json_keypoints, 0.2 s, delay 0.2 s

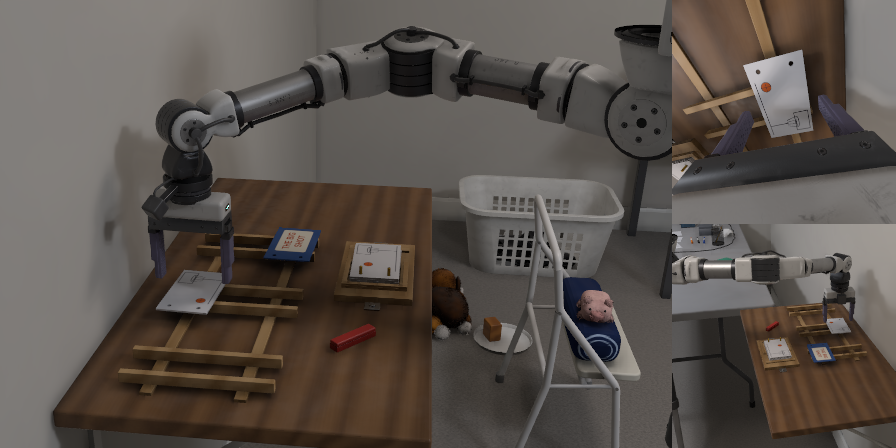R 819 256 55, 0 0 -100, 95 30 0, 91. Base. Camera 134 1143 604, 41 -82 -39, -89 -46 1
{"arm": {"points": [819.7, 255.0, 174.6, 766.1, 238.6, 54.8, 872.2, 272.4, 54.5]}, "base": [0.0, 0.0, 0.000]}

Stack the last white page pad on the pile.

{"arm": {"points": [819.0, 254.9, 170.4, 765.6, 238.5, 50.5, 871.7, 272.4, 50.3]}, "base": [0.1, 0.1, 0.000]}
